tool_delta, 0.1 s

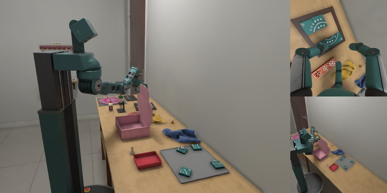R -13 459 1621, 50 86 14, 67 -28 -69, 66, tips 0 -41 152, 36 21 152, -36 21 153. Base. Camera 1420, 0 29 96, 100 -2 0

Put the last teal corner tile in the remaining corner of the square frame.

R524537448503494494501t500500500i500500501m500500500 B500500500
